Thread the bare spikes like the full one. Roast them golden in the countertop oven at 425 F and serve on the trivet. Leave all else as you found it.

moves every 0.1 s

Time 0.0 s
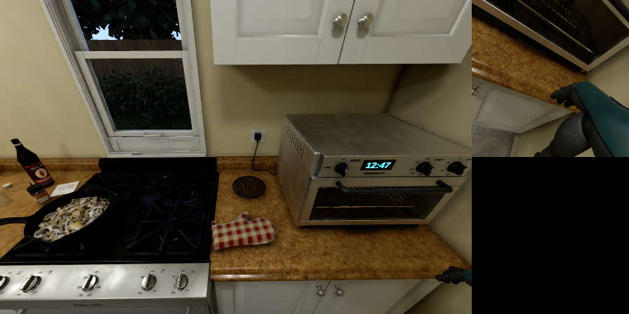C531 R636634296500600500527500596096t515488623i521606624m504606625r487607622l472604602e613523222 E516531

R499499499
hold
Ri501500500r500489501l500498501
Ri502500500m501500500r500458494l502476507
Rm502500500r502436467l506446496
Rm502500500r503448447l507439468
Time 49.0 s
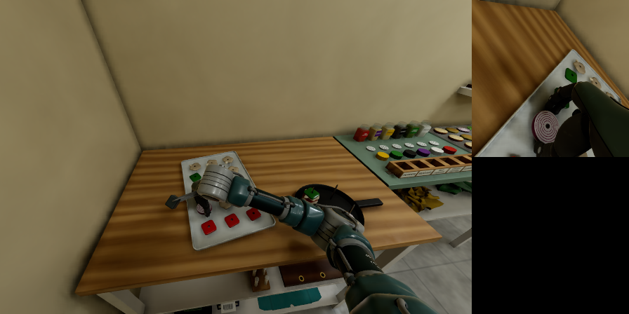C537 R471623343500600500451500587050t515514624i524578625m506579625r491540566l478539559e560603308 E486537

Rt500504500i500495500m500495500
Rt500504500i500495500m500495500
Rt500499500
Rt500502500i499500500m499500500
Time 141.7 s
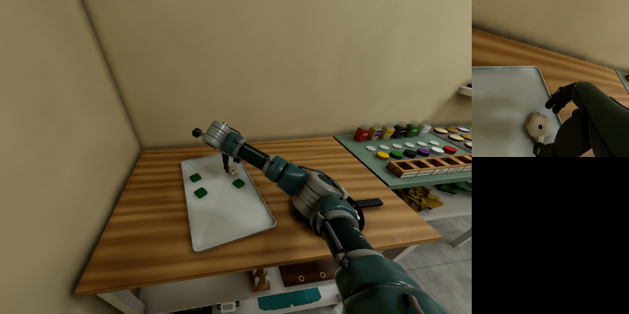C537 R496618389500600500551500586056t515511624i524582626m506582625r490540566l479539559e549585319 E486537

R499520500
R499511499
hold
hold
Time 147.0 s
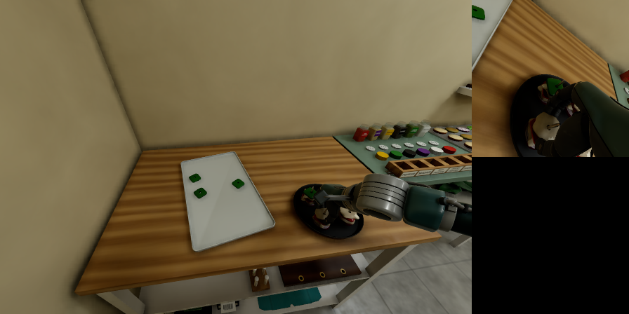C537 R565615330500600500502500600039t515518625i524571625m507572625r490542558l479541553e620544248 E486537

R499499500t499505499
R499498500t500502500i500499500m500499500
R500495500t500499500i500501500m500501500
R500483500t500499500
R497470500t500498500i500502500m500502500
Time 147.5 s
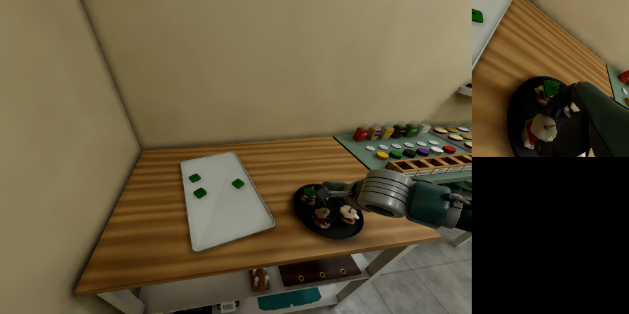C537 R565612331500600500503500600042t515515625i524572625m507573625r490542558l479541553e620544247 E486537

R485464505500497500500t500498500i500503500m500503500
R471467512500495500500t500495500i500508500m500507500r500500502l500500502
R458480519499493500500t500496500i500508500m500507500r500498503
R450494522499491500500t500498500r500497504l500499502
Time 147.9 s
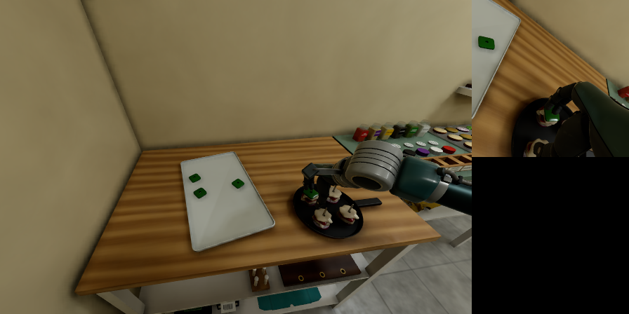C537 R553599336500600500495500600054t515511625i524580626m507580625r490540561l479540555e619551257 E486537

R446503524500490500500r500498503l500500502
R446505523501490500500t500501500l500500502
R446507522501491500500r500500502l500500502
R447508522500491499500e464533550
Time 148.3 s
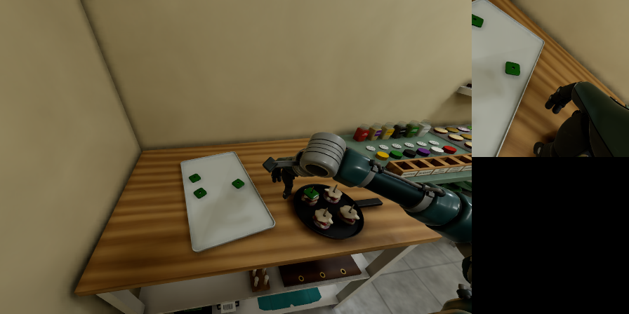C537 R531602346500600500482500598054t515512625i524581625m507581625r491539564l478540557e609572282 E486537

R447508522500491499500r500500502l500500502
R447507522501491500500r500501501
R447508522501491501500r500501502l501499502
R448508522500491500500
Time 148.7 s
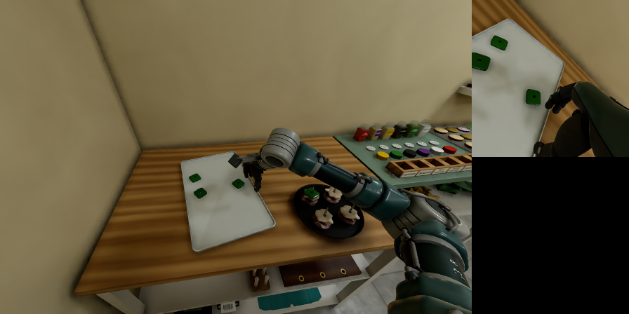C537 R510605356500600499469501595054t515512625i524581625m507581625r491540566l479539559e592582299 E486537

R448507522500491500500l500499501
R447508522501490500500
R447508522501490500500
R448508522501491501500
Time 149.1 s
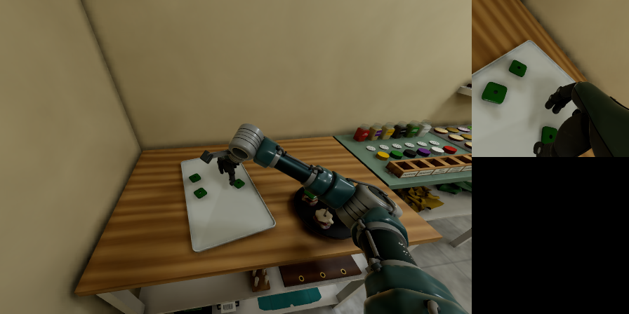C537 R489609366501600499456501590054t515512625i524581625m507581625r491540566l478539560e573586311 E486537

R448507522501491501500
R448507522501491501500e455498516
R448507522501491500500
R451507521501492500500
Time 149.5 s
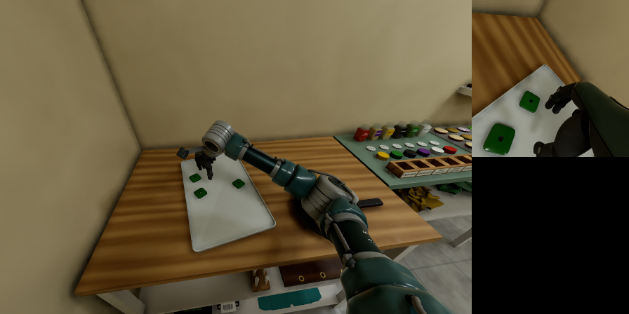C537 R468612375501600499445501584054t515512625i524581625m507581625r491540566l478539560e554586318 E486537

R459506517501493501500
R470504513501495501500
R485502507
R495500502
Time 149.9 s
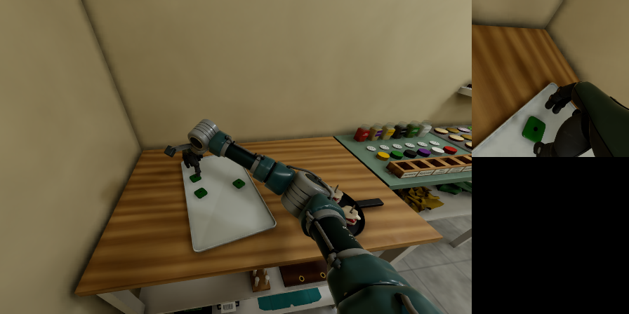C537 R458614380501600500440501580054t515512625i524581625m507581625r491540566l478539560e542585320 E486537

hold
R500500499500499500500
hold
R499499499500500500500
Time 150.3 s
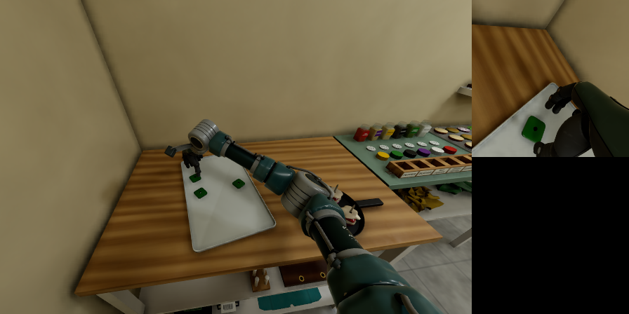C537 R458614380501600500440501580054t515512625i524581625m507581625r491540566l478539560e541585320 E486537

hold
hold
R499510499500499500500t500503500i500497500m500497500
R497521499500498500500t500504500i500498500m500499500r500500499
R497525498500498500500t500508500i499496500m500497500r500500497l501501498
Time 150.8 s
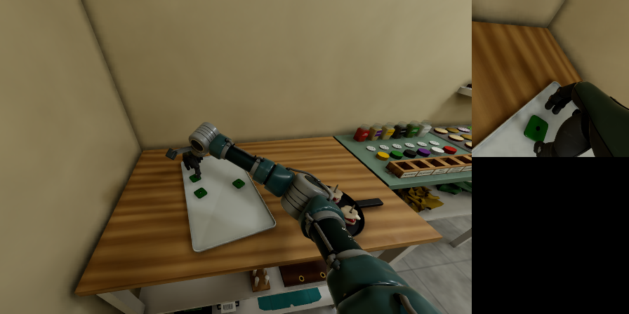C537 R458616380500600500439501579052t515513625i524580626m507580625r491540566l478539560e541587319 E486537

R498520498t500501500i500499500m500499500r499500500l501500500
R499512498
Rr500500502
hold
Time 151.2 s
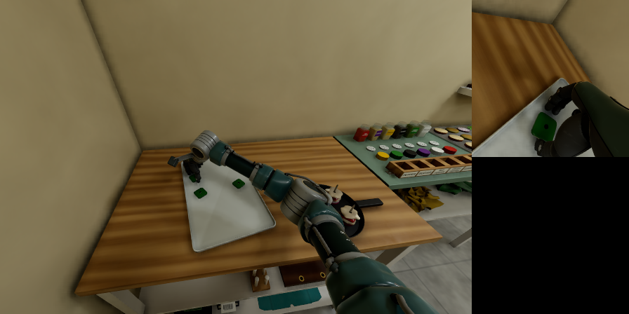C537 R457623381500600500438500579048t515516625i524578625m507579625r490540566l479539560e541589318 E486537

Ri500501500
Rt500503500i500497500m500498500
R500501499t500505500i500495500m500495500
R500500499
R500499498t500505500i500495500m500495500
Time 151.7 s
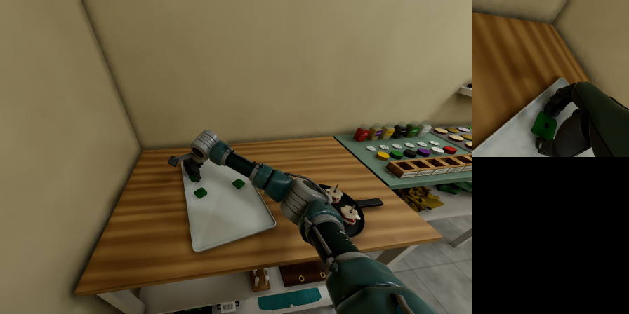C537 R457623381500600500438500579040t515520625i524574625m507574625r490540566l479539560e541589318 E486537

Rt500505500i500495500m500495500
Rt500505500i500495500
Rt500501500i500499500m499500500
Rt500506498i500498499m500499499r500501498l500500499
Rt500508498i499498499m500498499r500500497l500500497
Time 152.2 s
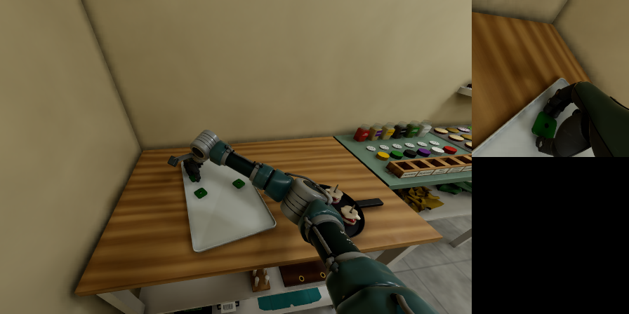C537 R457623380500600500438500579036t515521625i524572625m506572625r490540566l479539560e541589318 E486537

Rt501509498i499496499m500496499
Rt501507499r500500497l501500497
Rr500500497l501501497
R499495499
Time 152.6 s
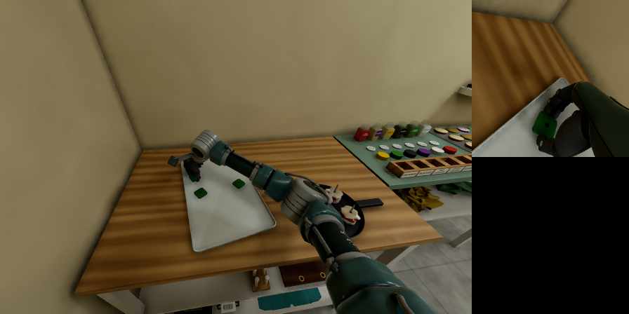C537 R457623380500600500438500579034t515523624i523571625m506571625r491540562l479539556e541589318 E486537

R500484499r500500497l500500498
R504473497t500507499l500500498
R519470492e519488503
R534474487r499501499l500501499e534492499
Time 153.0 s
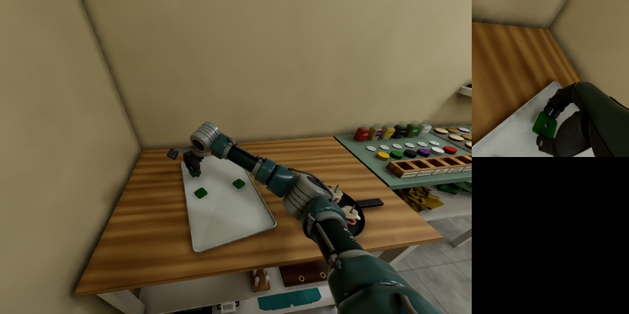C537 R460614379500600500438500579034t515523624i523571625m506571625r491540559l479540553e545586319 E486537

R545482483500501500500e544497494
R548489481
R550493481r500501499l500501499
R550493481
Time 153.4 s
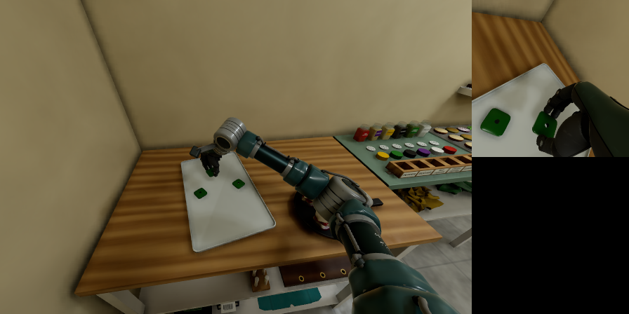C537 R479608372500600501439500579034t515523624i523571625m506571625r490541558l478541553e563585315 E486537

R550493481499501500500
R550492480
R550492481
R550492481
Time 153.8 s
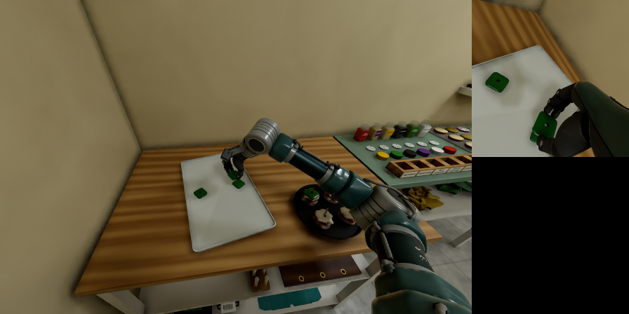C537 R500606364500600500440500580034t515523624i523571625m506571625r490541558l478541552e582584306 E486537

R549493481499501500500
R550493481e543483467
R550493481
R550492481500501499500
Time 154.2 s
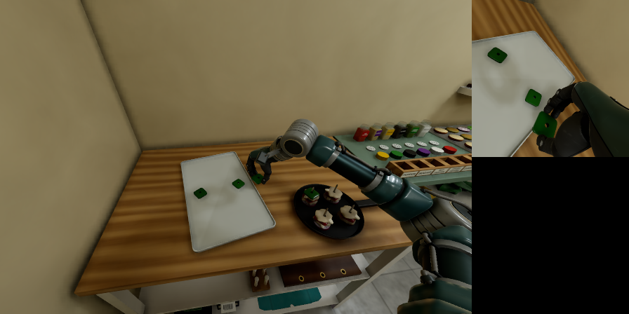C537 R521603357500600500440500580034t515523624i523571625m506571625r490541558l478541552e600578293 E486537

R549493480
R550493481500501500500
R550494481
R550495481
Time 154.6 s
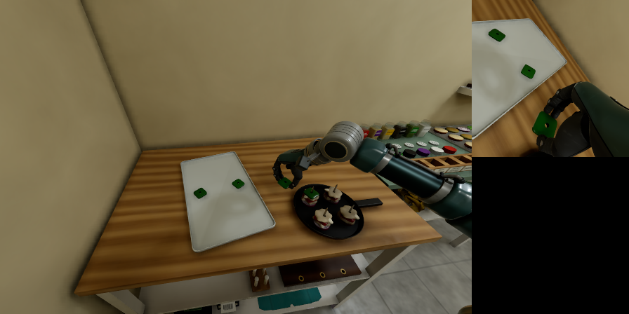C537 R541600349500600500441500581034t515523624i523571625m506571625r490541558l478541552e614566274 E486537

R550497481500501500500
R551498481
R551500480e507458452
R550500481499501500500e503467457
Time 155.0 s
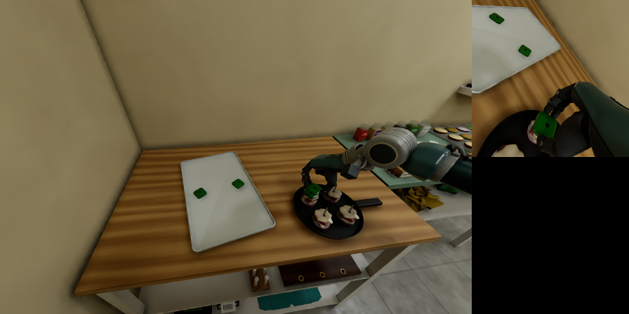C537 R559599343500600500442500582034t515523624i523571625m506571625r490541558l478541552e620548253 E486537

R549501481e500474461
R547501482e499481466
R539501485
R528501489
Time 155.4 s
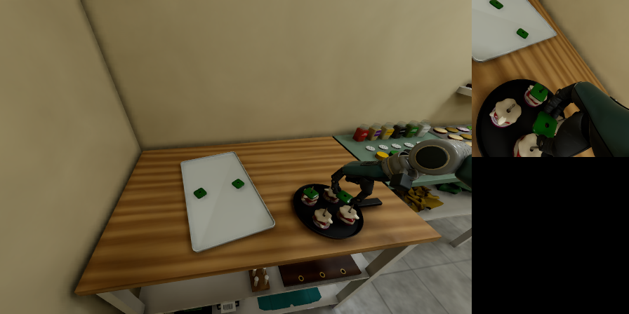C537 R581600335500600500443500582034t515523624i523571625m506571625r490541558l478541552e619540240 E486537

R514501494
R504500497
hold
hold
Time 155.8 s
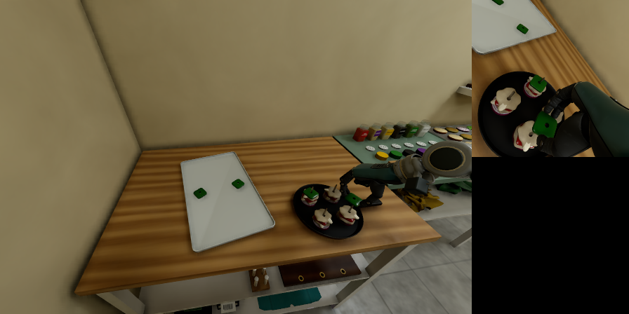C537 R585600333500600499443501582034t515523624i523571625m506571625r490541558l478541552e619539237 E486537

R500504498
R502509497
R502511497
R500510498
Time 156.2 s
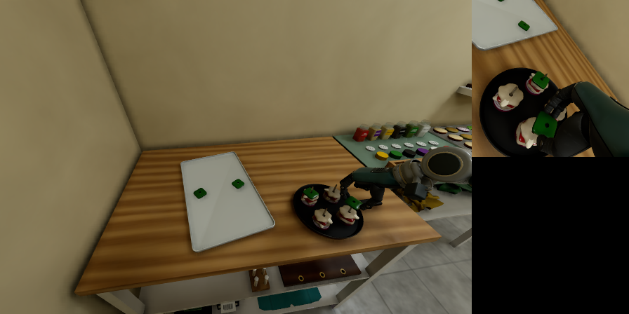C537 R586603333500600499443501582034t515523624i523571625m506571625r490541558l478541552e619539237 E486537

R499510499
R499512499
R499515500501501500500
R499518499
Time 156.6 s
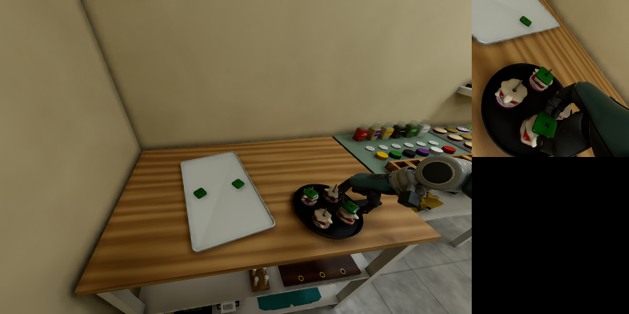C537 R586610333500600500444500583034t515523624i523571625m506571625r490541558l478541552e619539238 E486537

R498512499
hold
R499500500
hold
R499499500t499505499i500498500r500501500
R499498500t500502500i500499500m500499500
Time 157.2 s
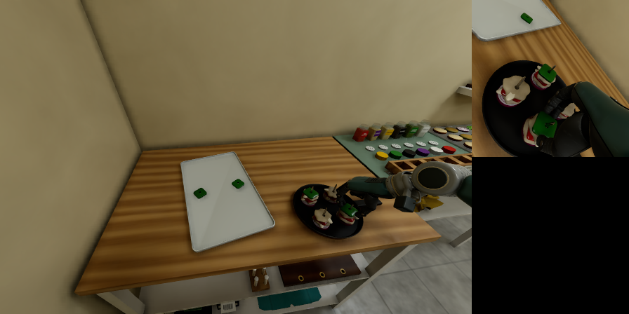C537 R586612333500600500444500583034t515523624i523571625m506571625r490541558l478541552e619540238 E486537

R499495500t500499500i500501500m500501500r500499500
R499484500t500499500m500502500r500499500
R495473500t500499500i500502500m500502500
R482470503500499500500t500498500i500503500m500503500
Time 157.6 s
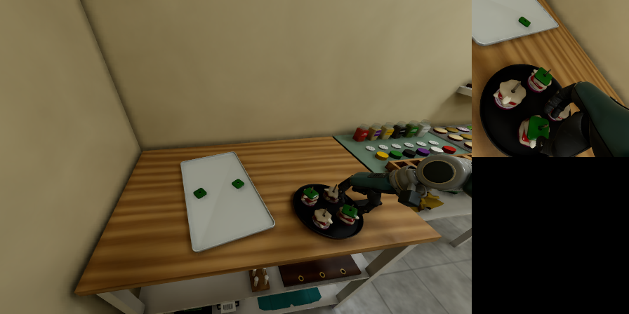C537 R585606333500600500444500583037t515521625i523572625m506572625r490541558l478541552e619539237 E486537

R466475507t500494500i500506500m500505500r500500502l500500502
R454486510500498500500m500505500r500498503l500499503
R449495512r500499506
R447500512500498500500t500499500l501497504
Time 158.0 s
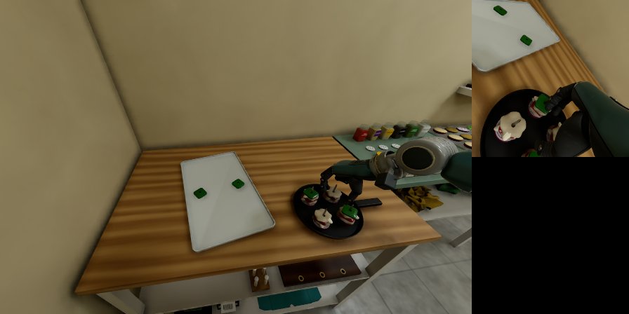C537 R569599337500600500442500581048t515515625i523578625m506578625r490539561l478540555e620542245 E486537

R446501512l501498503
R446501511500498500500r500500502l501499503
R446502511r500500502
R446504511500499500500
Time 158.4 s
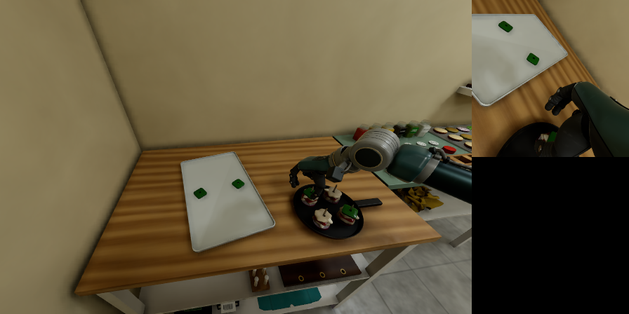C537 R548600342500600500440501580048t515515625i523578625m506578625r490540565l479539558e618557263 E486537

R446505511500498500500l500500501
R446506511
R447508511501498500500
R447509510
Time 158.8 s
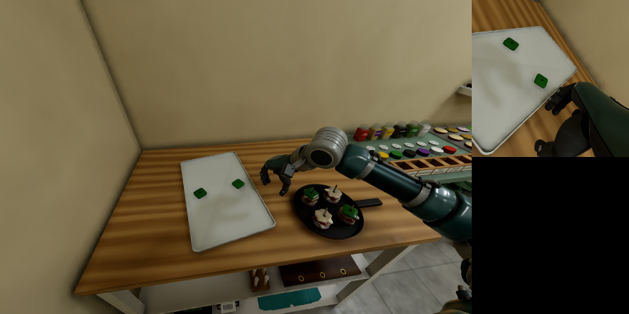C537 R529603346500600499438501579048t515515625i523578625m506578625r490540566l479539559e607575284 E486537

R447508510501498500500
R447508510500498500500
R447509511500498500500e459517534
R447509510
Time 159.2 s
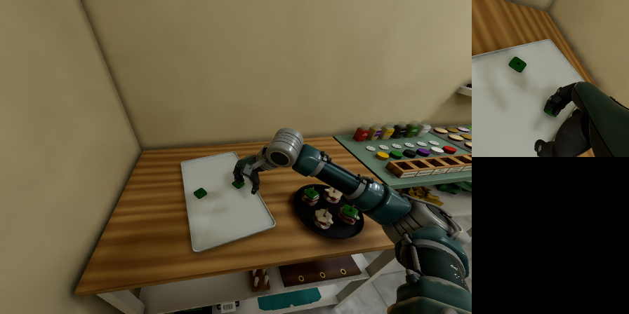C537 R505607352500600499436501577048t515515625i523578625m506578625r490540566l479539559e591585299 E486537

R448508510501498500500
R448508510
R448509511501498500500
R448509510
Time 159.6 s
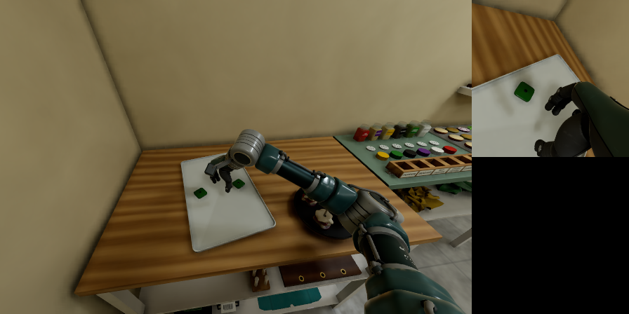C537 R484610357500600499434501575048t515515625i523578625m506578625r490540566l479539559e572590310 E486537

R451508509501498500500
R460506507
R471504505
R484502503
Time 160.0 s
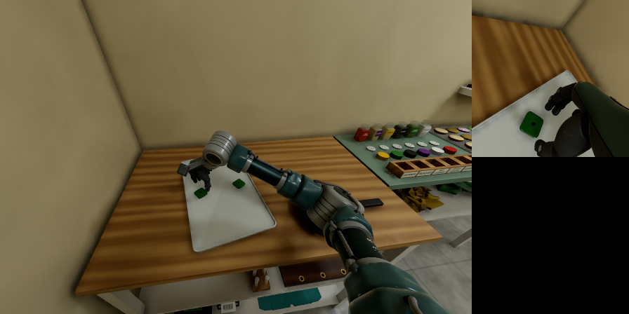C537 R469613360501600500433501574048t515515625i523578625m506578625r490540566l479539559e557591315 E486537

hold
hold
hold
hold
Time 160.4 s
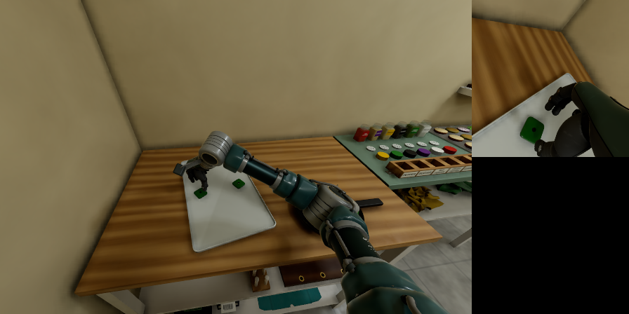C537 R466614361500600500433500574048t515515625i523578625m506578625r490540566l479539559e556591315 E486537

R499510497
R498521497
R498525497
R498520498
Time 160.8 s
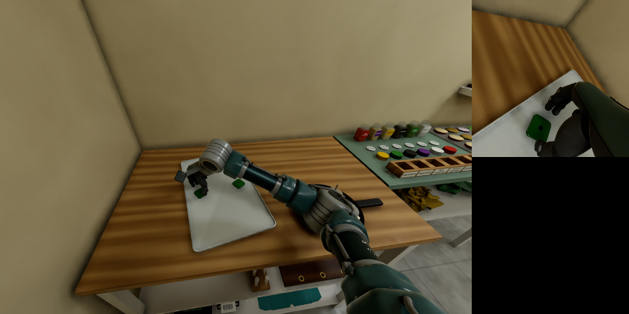C537 R466619361500600500433500574048t515515625i523578625m506578625r490540566l479539559e556595314 E486537

R499512498
hold
hold
R500501499t500505500i500495500m500496500
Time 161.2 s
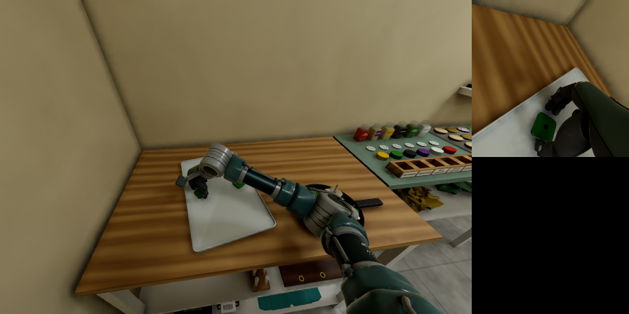C537 R466623361500600500433500574048t515516624i523578625m506578625r490540566l479539559e556596313 E486537

R500500499
R500499499m500496500
Rt500505500i500496500m500496500
Rt500505499i500496500m500496500
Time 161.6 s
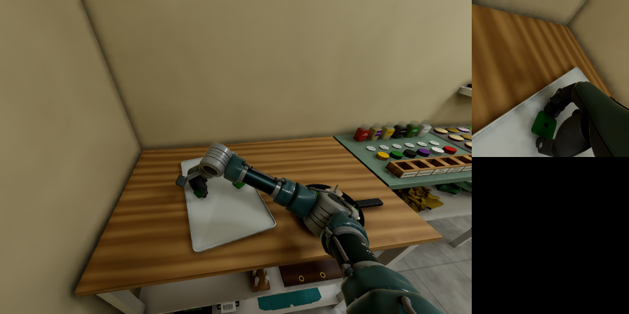C537 R466623360500600500433500574038t515520625i523573625m506573625r490540566l479539559e556596313 E486537

Ri500496500m500496500
Rt500501500i500501500m500500501
Rt501505499i500499499m500499499r500501499l500501500
Rt501508499i500498500m500498499r500500497l500501498
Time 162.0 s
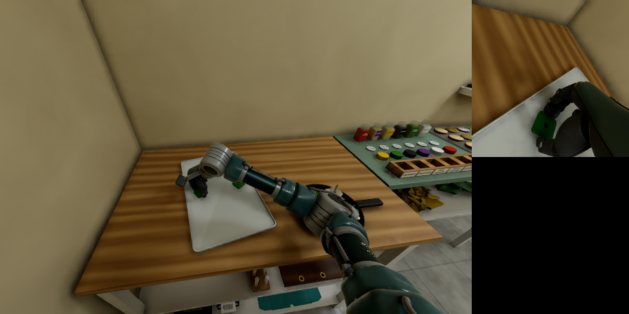C537 R466623360500600500433500574037t515521624i523572625m506572625r490540566l479539559e556596313 E486537

Ri500497500m500497499l501500497
R499499499i500496500r500500497l501500497
R499496498t500506499m500496499r500500497l501500498
R500484498r500500497l500500498e501490505
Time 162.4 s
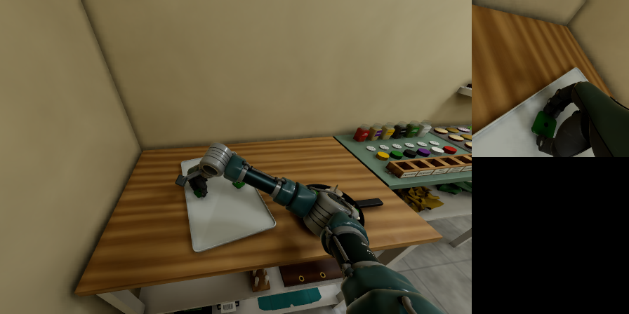C537 R466622360500600500433500574034t515523624i524571625m506572625r490540561l479539555e556596313 E486537

R505472499r500500497l500500498
R520469499
R536474497
R549481496r499501499l500501499
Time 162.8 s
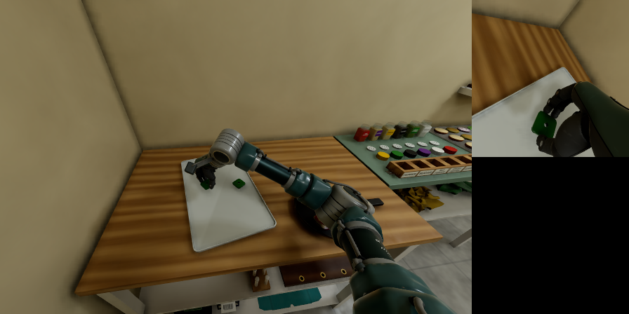C537 R476610360500600500433500574034t515523624i524571625m506571625r491540559l479539554e563590314 E486537

R553487496
R554491496
R553492496499501500500r500501499l500501499
R554492496
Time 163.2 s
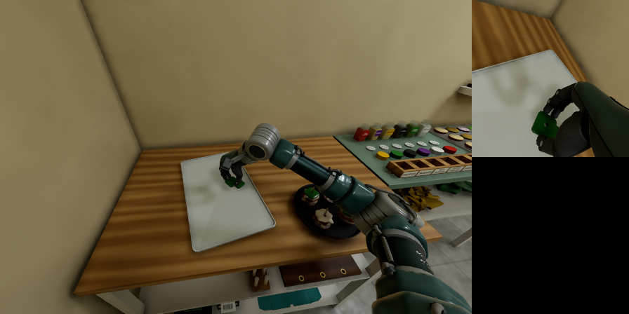C537 R498606358500600500434500575034t515523624i524571625m506571625r490541558l478541553e581587306 E486537

R554492496
R554491496
R554491496e539480469
R554491497
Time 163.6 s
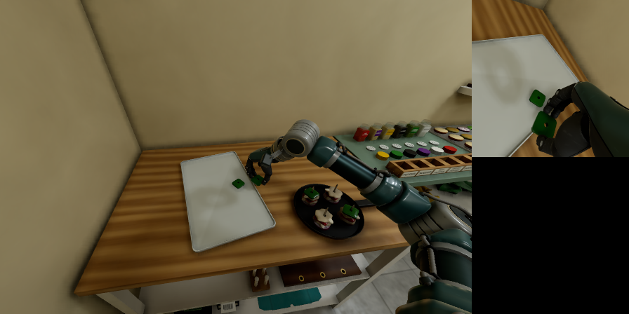C537 R521603357500600500434500575034t515523624i524571625m506571625r490541558l478541552e598581294 E486537

R554491497500501500500
R554493496
R554493496
R554494496
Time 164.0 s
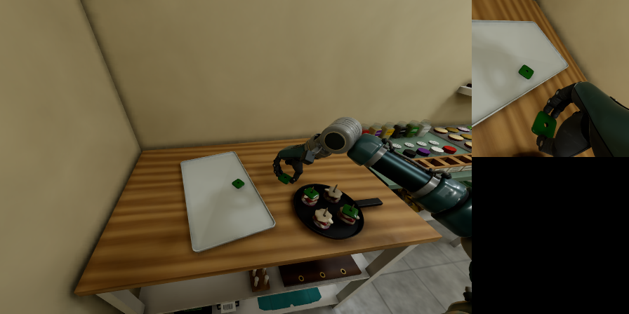C537 R540601356500600500434500575034t515523624i524571625m506571625r490541558l478541552e610572280 E486537

R554495496499501500500
R555498496
R555499496
R554500496
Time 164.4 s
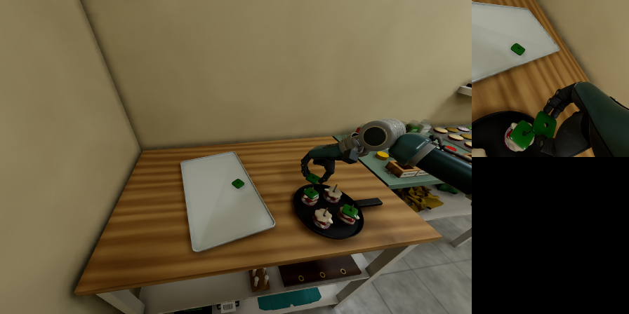C537 R563600355500600499435500576034t515523624i524571625m506571625r490541558l478541552e617560266 E486537

R551501496500501499500
R542502497
R530501497
R516500498
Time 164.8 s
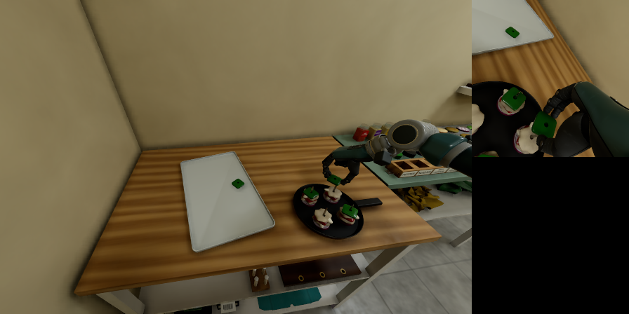C537 R581600354500600500435501576034t515523624i524571625m506571625r490541558l478541552e619551259 E486537

hold
hold
hold
hold
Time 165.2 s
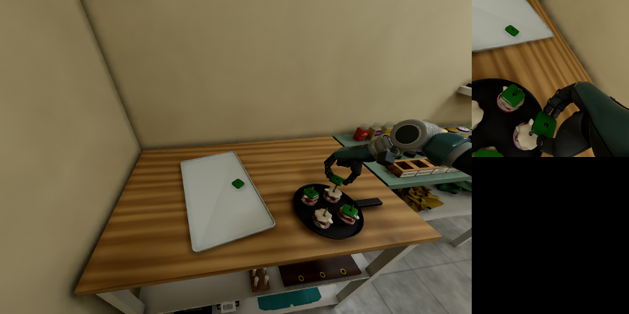C537 R582600354501600499436501576034t515523624i524571625m506571625r490541558l478541552e619551258 E486537

R501504498
R503508498
R503511498
R501511498
